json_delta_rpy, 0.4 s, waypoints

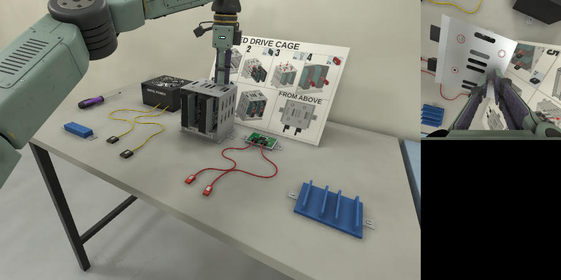R 862 -88 165, 0 0 -100, 98 22 0, 12. Base. Camera 202 -330 368, 80 32 -51, 40 -92 4

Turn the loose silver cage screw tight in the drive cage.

{"arm": {"position": {"x": 0.8, "y": -0.6, "z": -3.0}, "rotation": {"roll": 0.0, "pitch": 0.0, "yaw": -0.5}, "grip": 0.06}}
